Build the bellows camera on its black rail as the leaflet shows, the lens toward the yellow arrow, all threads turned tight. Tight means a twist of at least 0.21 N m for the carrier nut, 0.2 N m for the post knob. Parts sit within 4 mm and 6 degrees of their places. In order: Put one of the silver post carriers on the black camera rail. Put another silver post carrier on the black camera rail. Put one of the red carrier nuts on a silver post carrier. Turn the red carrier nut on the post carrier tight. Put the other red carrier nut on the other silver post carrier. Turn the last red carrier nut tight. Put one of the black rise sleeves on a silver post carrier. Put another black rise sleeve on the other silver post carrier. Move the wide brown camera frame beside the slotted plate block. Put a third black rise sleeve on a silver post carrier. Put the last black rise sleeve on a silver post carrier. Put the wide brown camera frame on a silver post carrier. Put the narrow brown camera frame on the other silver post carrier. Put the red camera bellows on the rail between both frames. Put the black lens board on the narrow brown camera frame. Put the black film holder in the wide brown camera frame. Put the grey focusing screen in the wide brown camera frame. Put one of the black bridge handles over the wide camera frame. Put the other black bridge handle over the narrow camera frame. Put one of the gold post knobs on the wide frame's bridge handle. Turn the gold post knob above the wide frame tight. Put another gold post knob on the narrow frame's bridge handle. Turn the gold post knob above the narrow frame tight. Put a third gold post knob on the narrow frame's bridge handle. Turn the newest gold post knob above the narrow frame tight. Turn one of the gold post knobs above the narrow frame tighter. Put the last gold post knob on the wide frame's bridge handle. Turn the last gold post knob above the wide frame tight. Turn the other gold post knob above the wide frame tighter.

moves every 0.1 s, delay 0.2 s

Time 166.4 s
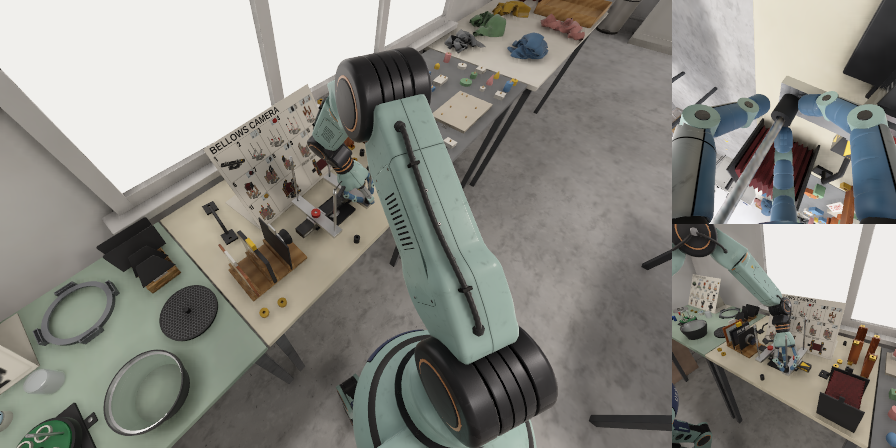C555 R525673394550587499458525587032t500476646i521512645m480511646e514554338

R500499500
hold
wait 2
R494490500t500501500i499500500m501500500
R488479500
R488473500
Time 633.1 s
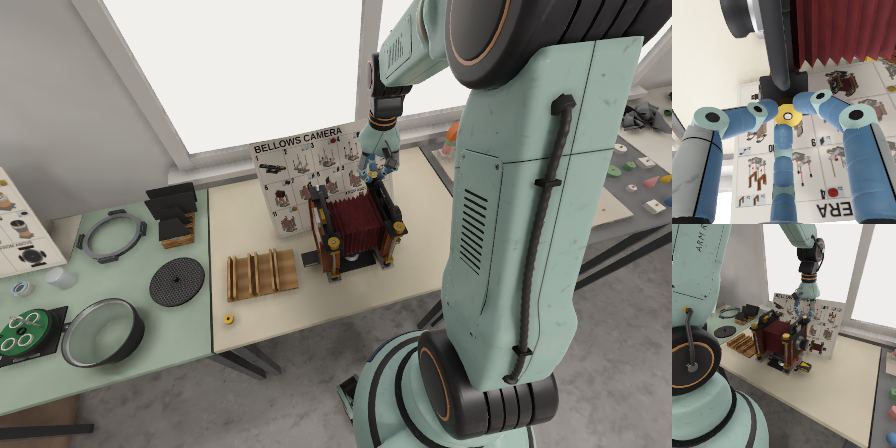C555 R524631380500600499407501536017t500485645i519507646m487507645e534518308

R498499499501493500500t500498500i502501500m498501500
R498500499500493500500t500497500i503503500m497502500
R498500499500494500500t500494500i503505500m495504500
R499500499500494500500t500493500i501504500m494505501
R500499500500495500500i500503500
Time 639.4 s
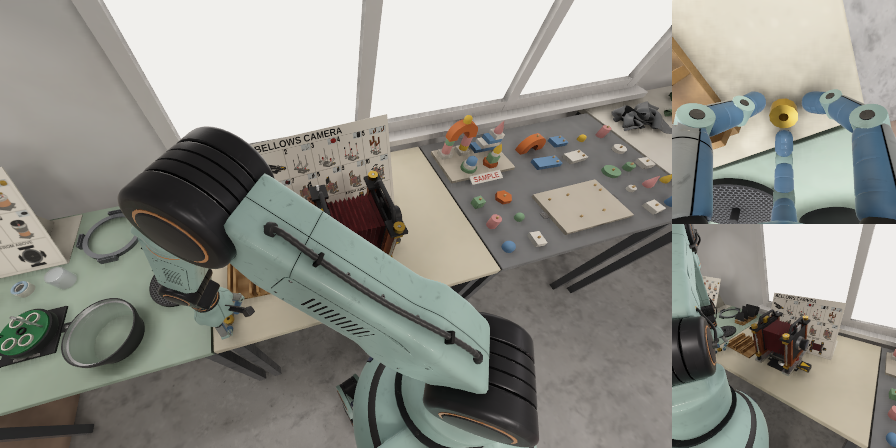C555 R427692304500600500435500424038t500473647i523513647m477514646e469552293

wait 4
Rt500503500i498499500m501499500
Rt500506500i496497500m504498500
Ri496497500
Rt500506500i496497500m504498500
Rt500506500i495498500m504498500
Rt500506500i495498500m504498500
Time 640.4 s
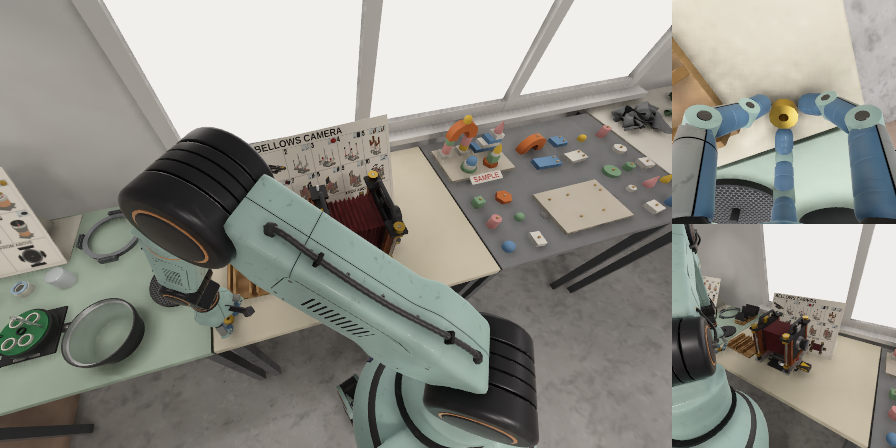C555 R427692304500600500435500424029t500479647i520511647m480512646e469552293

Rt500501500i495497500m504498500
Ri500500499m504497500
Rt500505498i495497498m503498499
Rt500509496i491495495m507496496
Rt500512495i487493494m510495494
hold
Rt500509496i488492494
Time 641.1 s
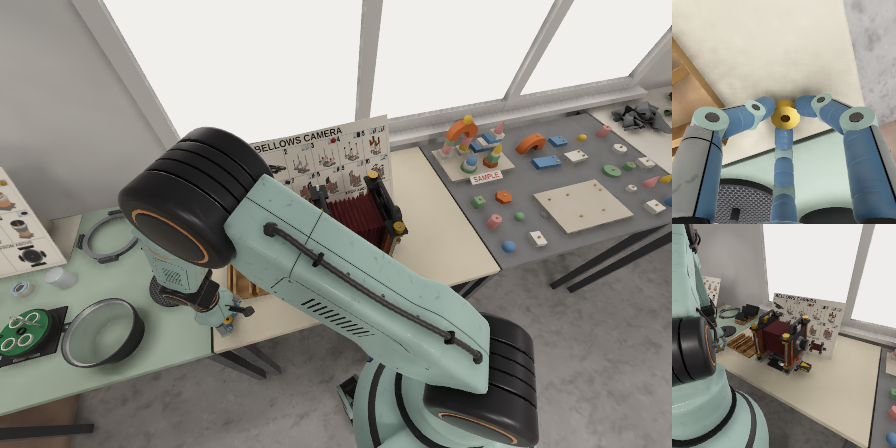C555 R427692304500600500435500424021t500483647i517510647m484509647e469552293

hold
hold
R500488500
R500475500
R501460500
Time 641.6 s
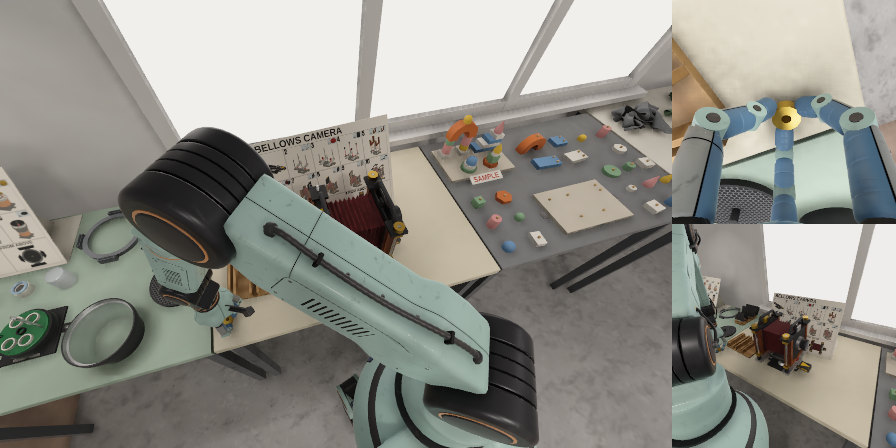C555 R428691304500600500435500424020t500484647i516510647m484509646e469552293

R501450500
R503449502500501500500
R506454506500502499500
R513462514499504499500
R521469523499506500500
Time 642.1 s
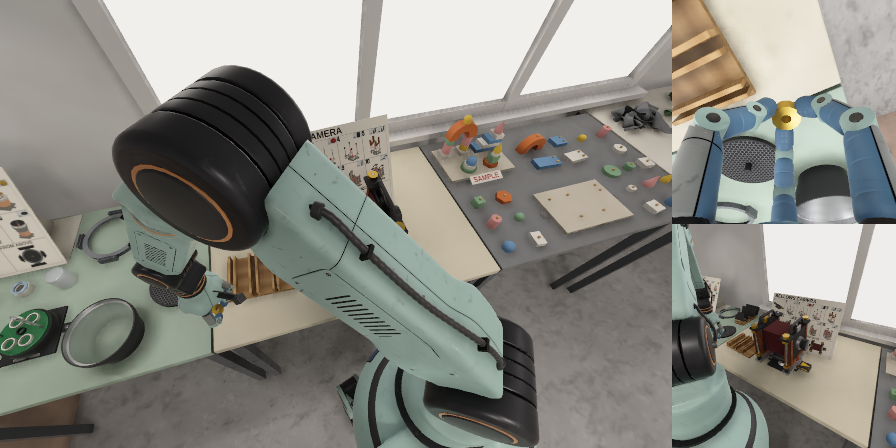C555 R428668305499600500435500424020t500484647i516510647m484509646e479537290

R529472531500508500500
R535471537500510499500
R538471540500511499500
R538471540500511499500
R537471539500510499500
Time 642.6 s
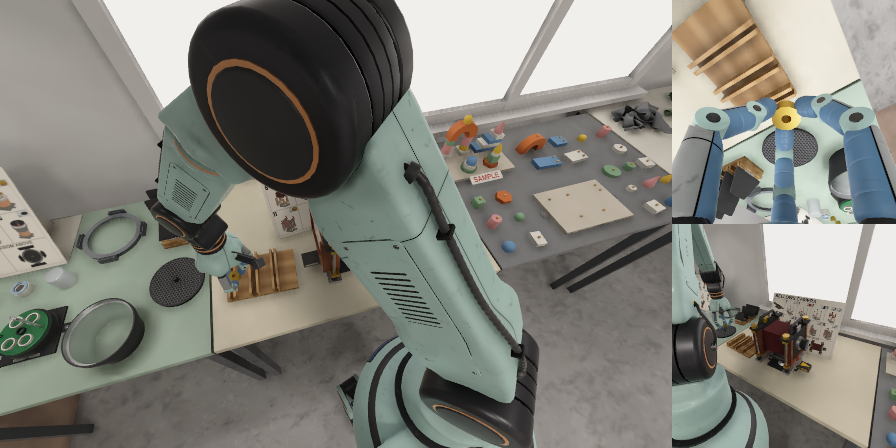C555 R445648323499600500423499436020t500484647i516510647m484509646e499523293

R537471539501510499500
R537471540501511499500
R537470540500511499500
R537470540500511499500
R536472540501511499500
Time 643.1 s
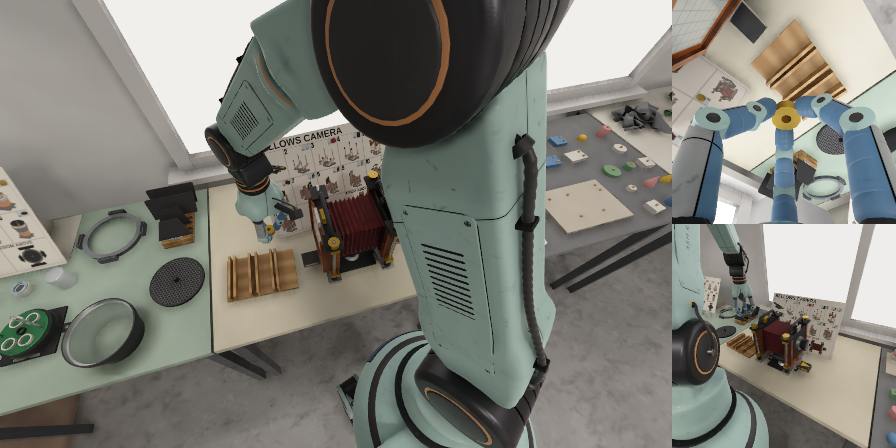C555 R463634342499600500413499451020t500484647i516510647m484509646e512517295

R535475538501510499500
R533481536500509499500
R527492529500508499500
R520502522500506499500
R514508517501504500500
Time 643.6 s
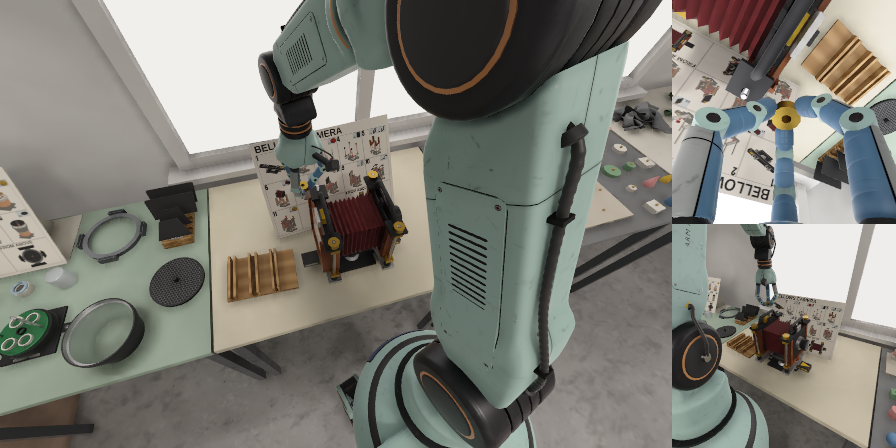C555 R482621362500600499405499468020t500484647i516510647m484509646e522515297

R511508512501503500500
R506505506
R502502502500501499500
hold
hold
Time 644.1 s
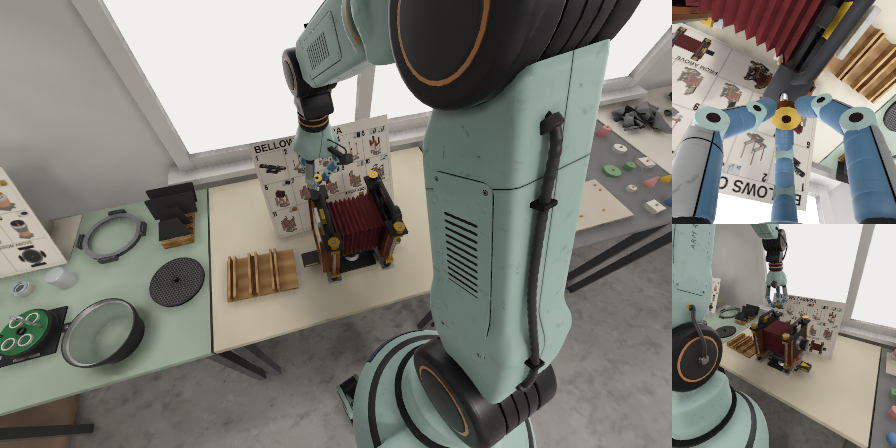C555 R488624369500600500403500474020t500484647i516510647m484509646e523517301

hold
R500501500
R500503501
R500504501
R499504501499500500500
R499504501
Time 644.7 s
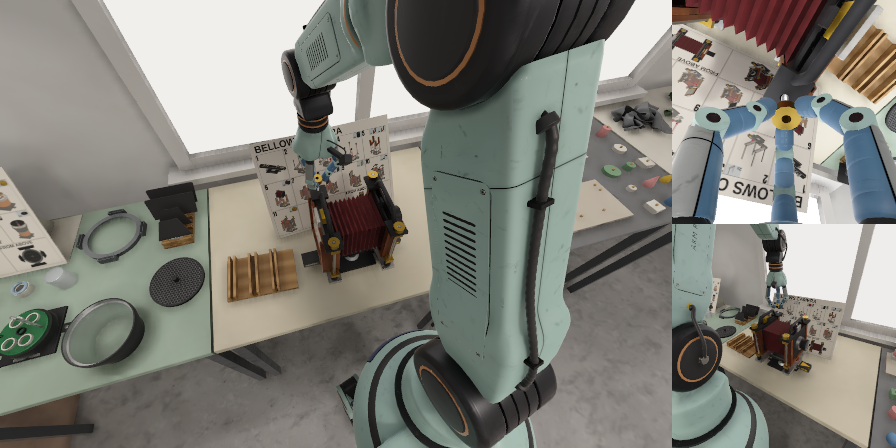C555 R488625369500600500403500475020t500484647i516510647m484509646e523517302

R500504501
R500504500
R500504499i488491494m509496496
R500504500
R500504500
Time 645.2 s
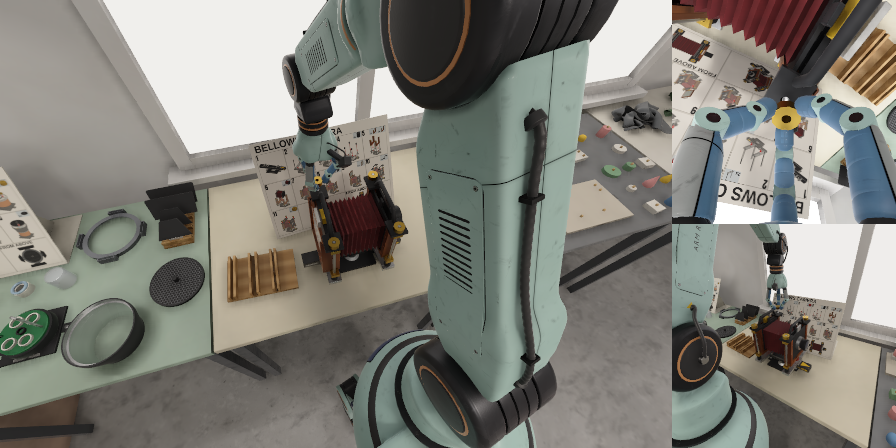C555 R488627369500600499403500475020t500484647i517510647m485509646e522518304

R500504500
R500504500
R500505500
R500504500
R500502500
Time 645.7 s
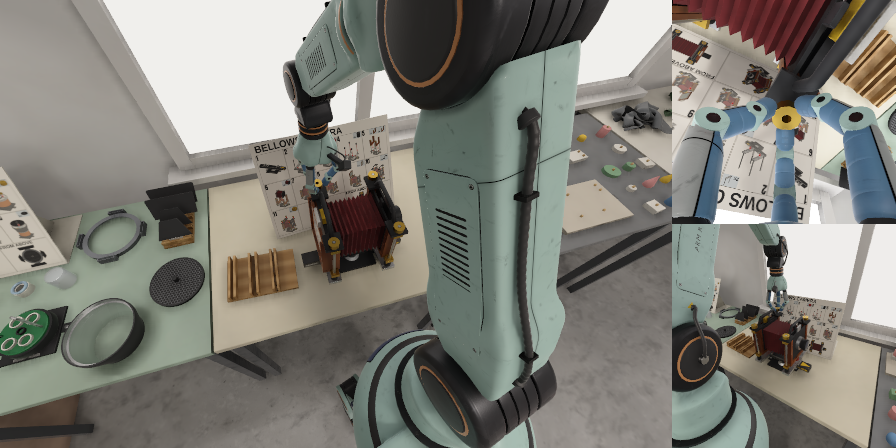C555 R488630369500600499403500475020t500484647i517510647m485510646e522519305

hold
hold
hold
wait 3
R500500500500520500500t501510495i484490491m510494495
R499499499500540500500t501512494i482489489m513492493
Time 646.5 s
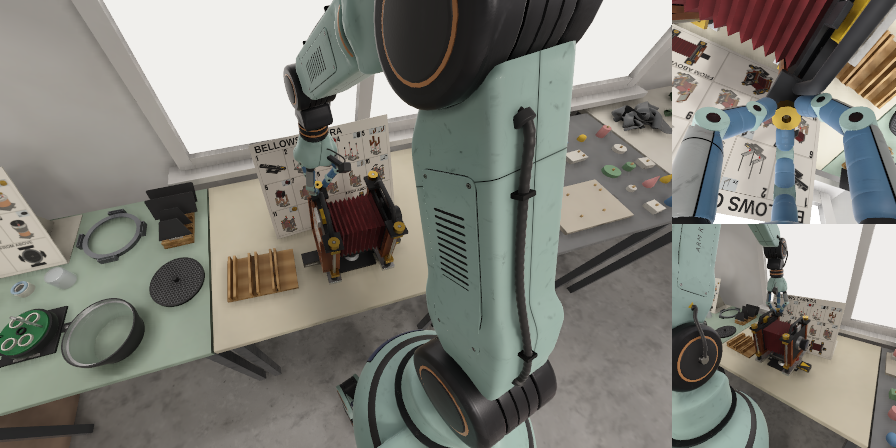C555 R488630369500600499403500475020t500484647i517510647m485510646e522519305

R499499499500547500500t501513494m514492493
R499499500501547500500t501513494
R499499500501548500500t501513494
R499499499500544500500
R499499500500527501500
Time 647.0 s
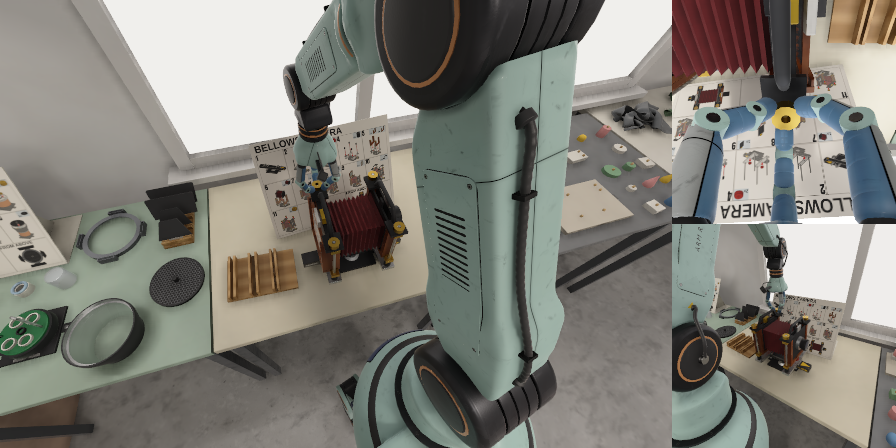C555 R488630369500600499408501539019t500484647i516509646m485509646e522519305

hold
R499500500500501500500
hold
hold
R499500500500504500500t501512494i484490491m513494493
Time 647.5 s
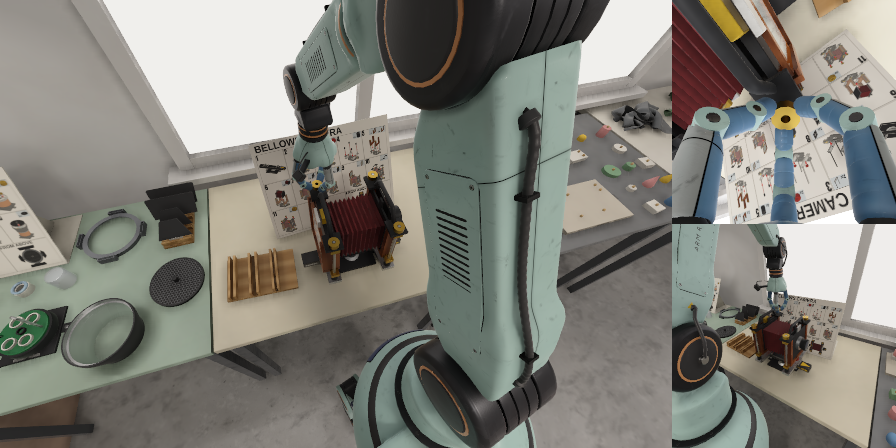C555 R488630369500600500432500574019t500484647i516509646m485509646e522519304

Rt500505498i493495497m506497498
R499500500500483500500t500499500i501500500m499500500
R499500500500459500500t500498500i502501500m498501500
R500500500500448500500t500496500i504502500m497503500
R500500500500447500500
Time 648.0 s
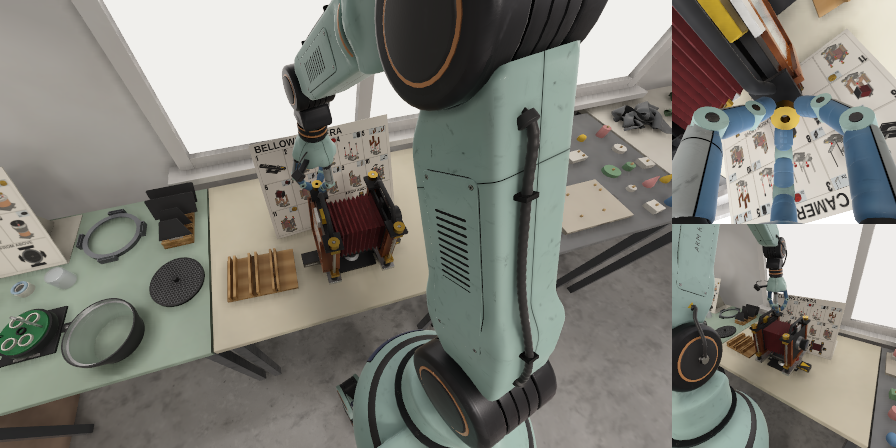C555 R488630369500600500428500569021t500482647i517509647m484509646e521519304

R500500500500447500500i501501500
R500500500500451500500t500498500m499500500
R500500500500469500500
hold
hold
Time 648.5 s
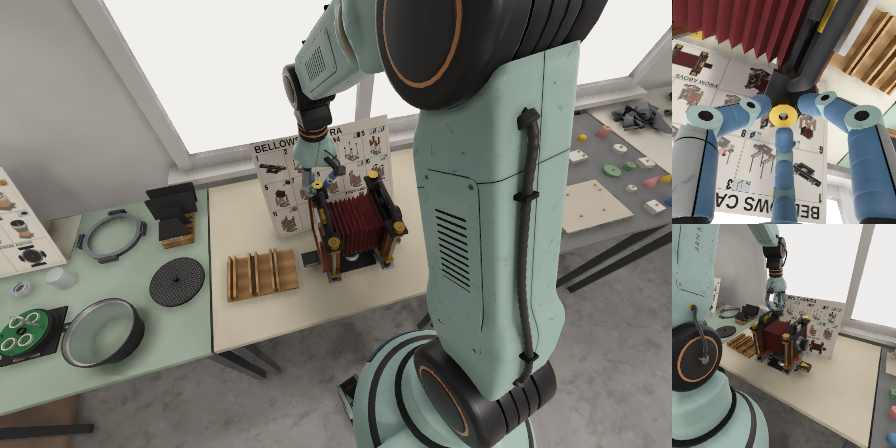C555 R488630369500600499403500474029t500478647i520511647m481511646e522519304

R500500500501500500500
hold
hold
R500500500500497500500t500504499i498499500m501499500
R500500500500495500500t500506499i496498500m504498500
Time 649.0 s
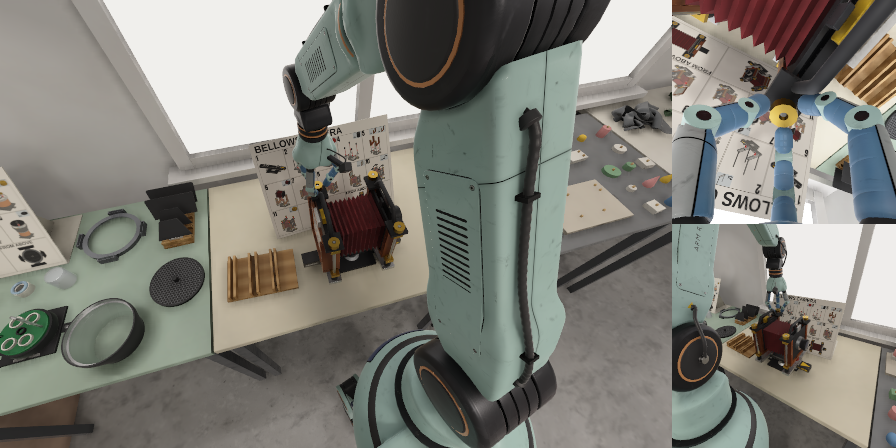C555 R488630369500600500405500470030t500477647i520511647m480511646e522518304

R500500500500498500500t500506500i496498500
R500500500500506500500t500499500i496498500m504498500
R500501500499524500500t500499500i496497500m500501500
R500501500499541500500t500506497i494497497m505497497
R500500500500548500500t500513495i489494494m511493494
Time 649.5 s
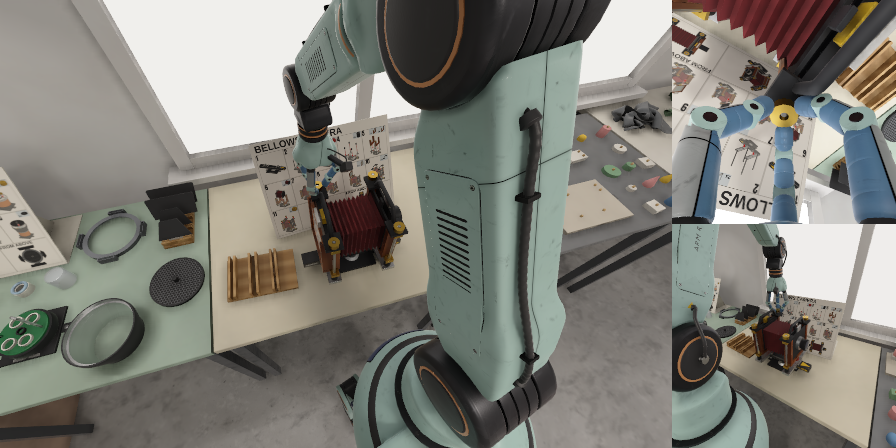C555 R488630369500600500405500470023t500481647i517510647m483510647e522518304

R500500501500550500500t500516493i484493490m516490491
R500499501500550500500t500513494i484493491m515489492
R499499501500547500500i483494491
R500499501500529501500
R500499501500510501500
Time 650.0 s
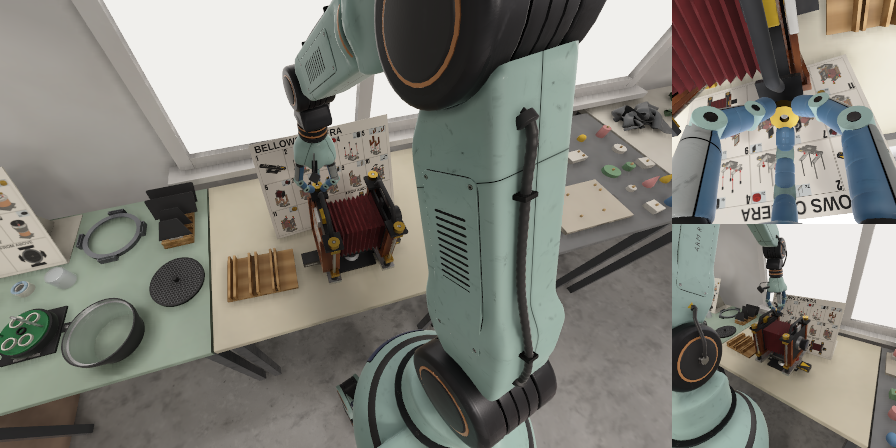C555 R488630369500600500416501554019t500483646i516507646m485510646e522519305

hold
hold
R500499501500504500500t500508496i489497495m508493495
Rt500501499i498499499m502499499
R500499500501483500500t500498500i501501500m499501500
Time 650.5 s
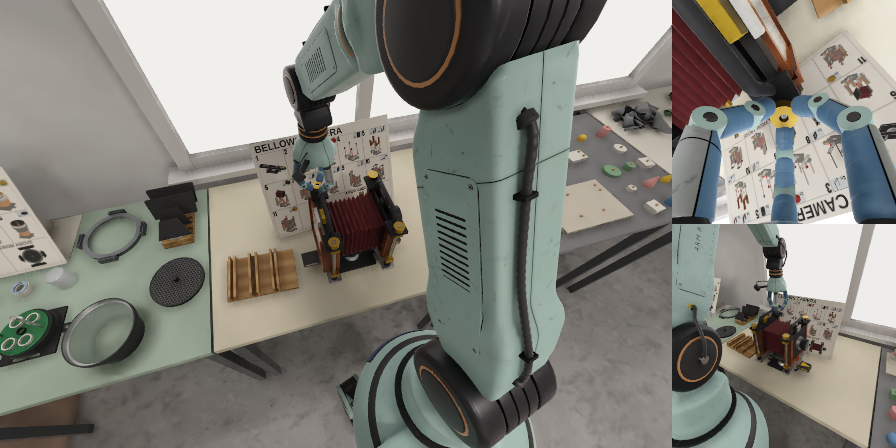C555 R488630369500600499433500574019t500483646i516507646m485510646e522519305

R500499500501459500500t500497500i503502500m497502500
R500500500500449500500
R500501501500447499500
R500500500500447499500t500499500i502501500
R500500500500451500500t500499500i501501500
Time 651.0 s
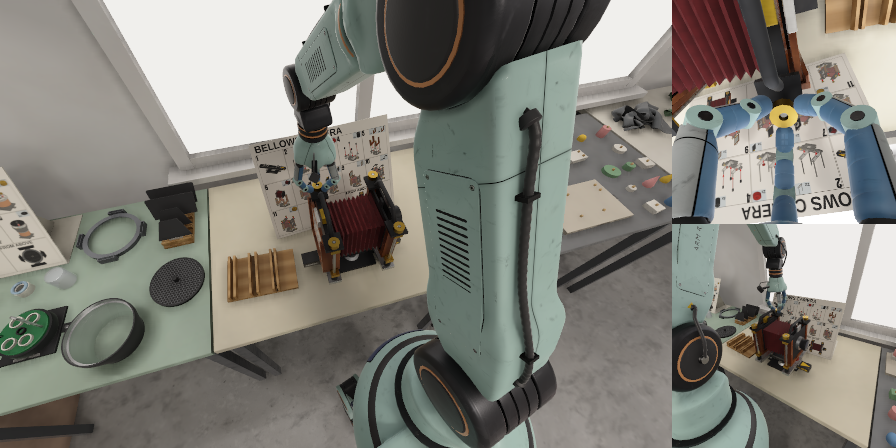C555 R488630369500600500407500537026t500479646i518509646m482511646e522519304

R500500500500469500500t500499500i501502500m499500500
Rt500499500
R500500500500498500500
hold
hold
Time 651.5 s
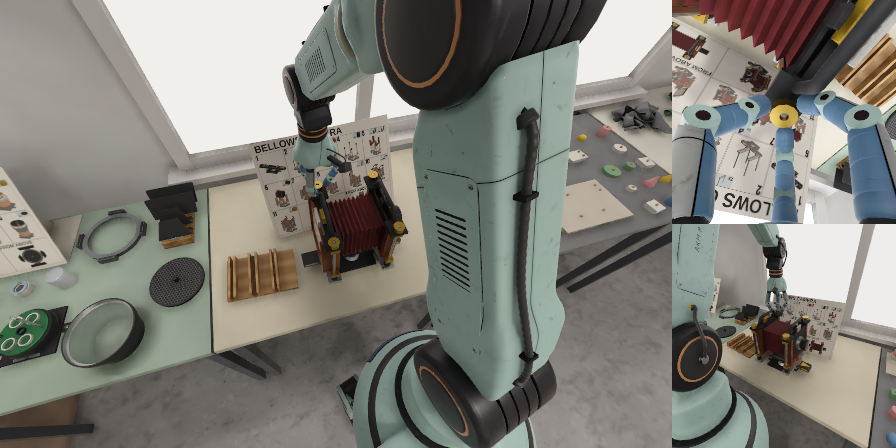C555 R488630369500600500404500471029t500478646i520511646m481512646e522519304

R500500500500497500500t500502500i498500500m501499500
R500499500500495500500t500504500i496498500m503498500
R500499500500498500500t500504500
R500500500500506500500t500504500i496498500m503498500
R500500500500524500500t500499500i496498500m503498500
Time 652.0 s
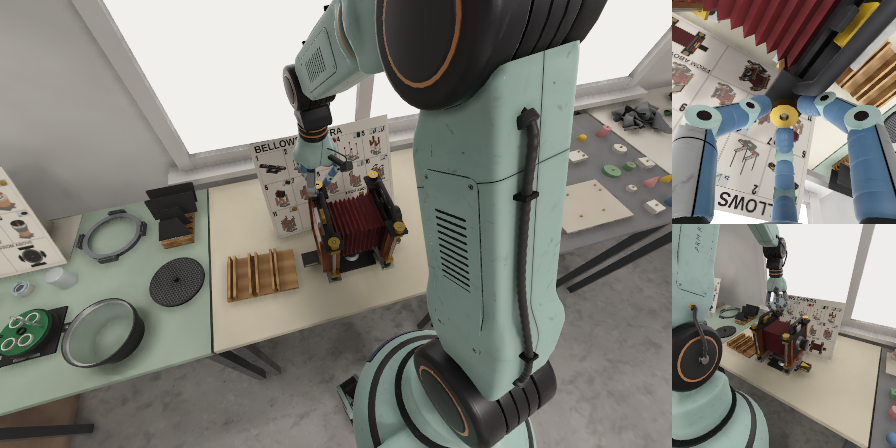C555 R488630369500600500406500466026t500479646i519511646m482511646e522519304

R500500499500541500500t500501500i499499500m501499500
R500500499500549500500t500506497i493496496m506496497
R500500500500550500500t500512495i487494493m512493494
R500500501500550500500t500513494i483492491m516490491
R500500501500547501500
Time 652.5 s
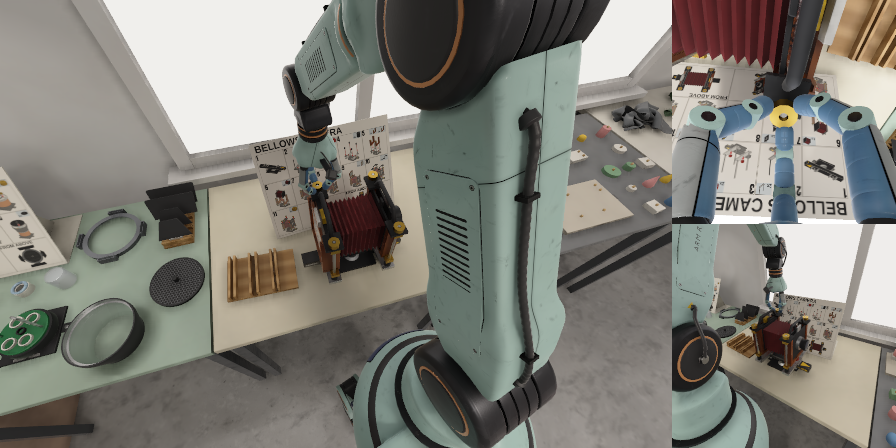C555 R488630369500600500402500519022t500481647i517508647m484510647e522518304

R500500501500529501500i484493491
R500500501500510500500i484494491m514490491
Rm514489491
R500499500500500500500i483495492
hold
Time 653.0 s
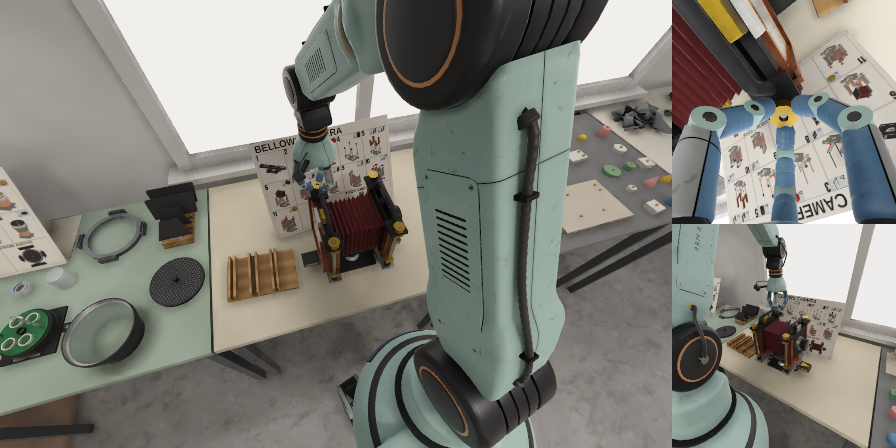C555 R488630369500600500432500573019t500483646i516507646m485510646e522519304

Rt500510495i486496493m512491493
R500500501500503500500t500504498i494498497m505496497
R500500501500506500500t500499500i501500500m500501500
R500500500500488500500t500497500i502501500m498501500
R500500500500463500500t500497500i502502500m497501500
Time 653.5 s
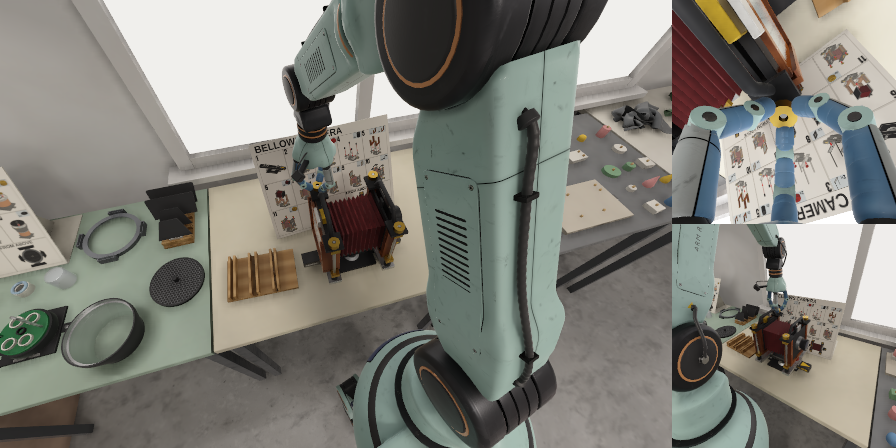C555 R488630369500600500434500575020t500482646i516507646m485510646e522519304

R500500500500450500500m498501500
R500500500500448500500
R500500500500448500500i501501500
R500500500500448500500t500499500i501501500m499500500
R500500500500465500500i501502500
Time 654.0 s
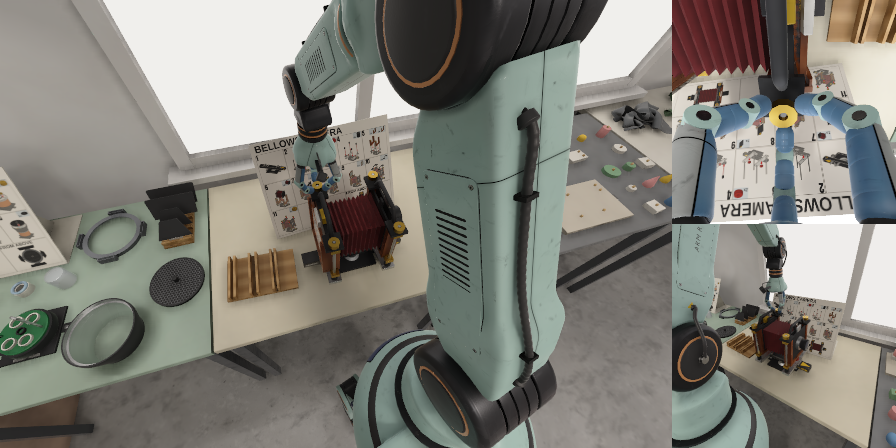C555 R488630369500600500401500512027t500479646i519509646m482512646e522519304

R500500500500487500500m499500500
hold
hold
Rm499500500
R500500500501498500500t500504500i496498500m503498500
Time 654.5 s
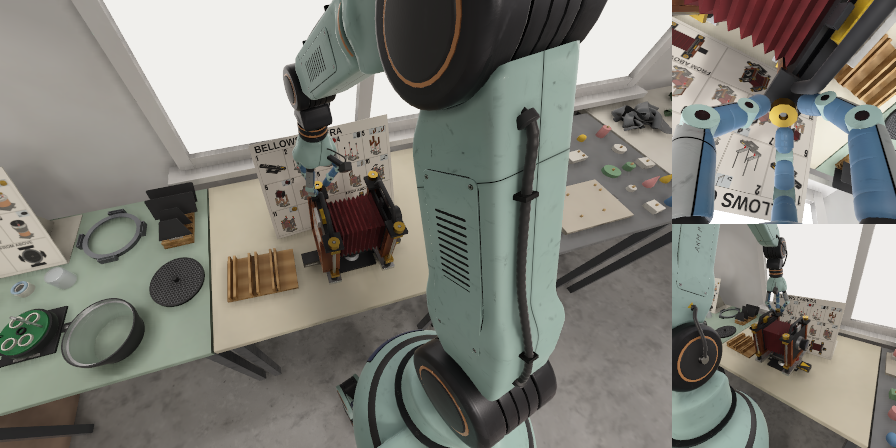C555 R488630369500600499404499470029t500478646i520511646m481512646e522519305

R500500500501495500500
Rt500504500m504498500
R500500500500501500500t500499500i496498500m504498500
R500500500499514500500t500501500i500501500m500499500
R500500500499534500500t500506498i494497497m506496497
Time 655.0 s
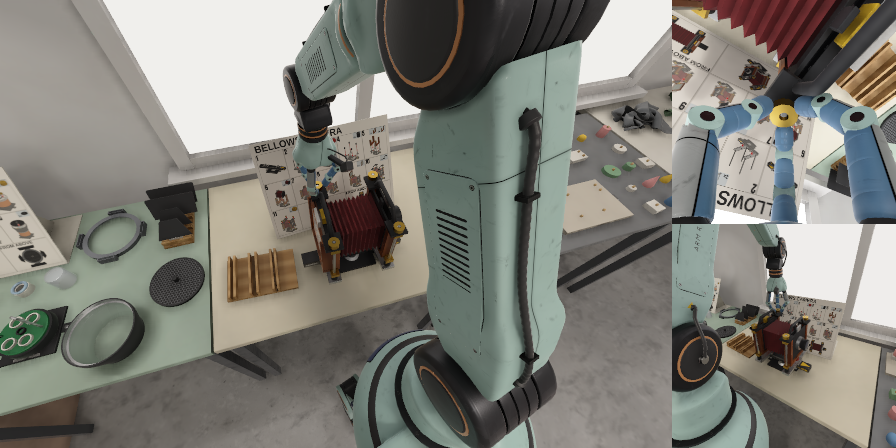C555 R488630369500600500406500467023t500480647i517509647m484510647e522518304

R500500500500546500500t500511496i489494494m511493494
R500500500500550500500t500513494i484491492m515491492
R500500500500550500500i484492491m514491491
R500500500500550500500
R500499500500539500500
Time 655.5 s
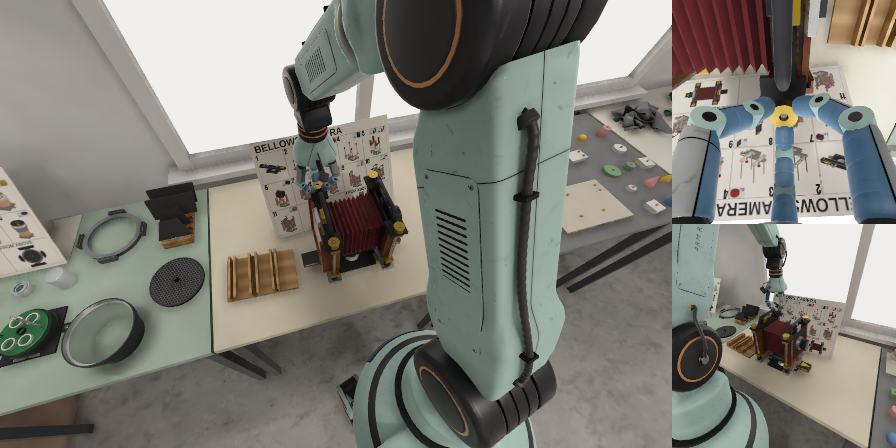C555 R488630369500600500407500537020t500482646i516508646m485509646e522519304

R500499500500519500500i484494492m514491492
Rt500510496i487495494m511492494
Rt500508496i489497495m509493495
hold
Ri489496495
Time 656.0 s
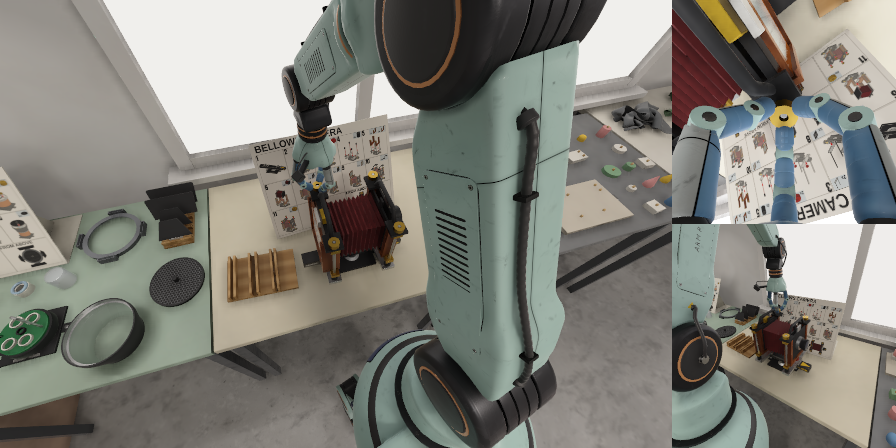C555 R488630369500600500433500574020t500482646i516508646m485509646e522519304

Rt500507497i490496496m509494496
R500500500500503501500t500503499i495498498m504497498
R500500500500506501500t500499500i501500500m499500500
R500500500500490500500t500498500i502501500m498501500
R500500500500466499500t500497500i502502500m498501500
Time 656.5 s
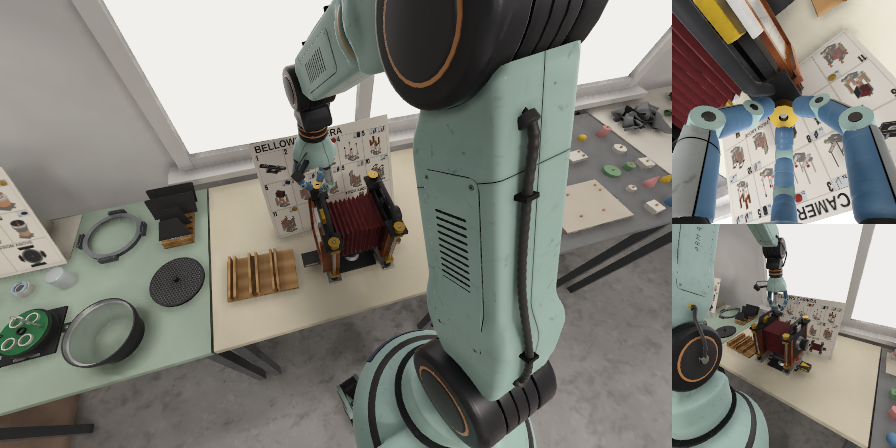C555 R488630369500600500435500576021t500481646i516508646m484509646e522519304

R500500500500452499500
R500500500500448500500
R500500500500447500500
R500500500500448500500i501501500m499501500
R500500500500463500500t500499500
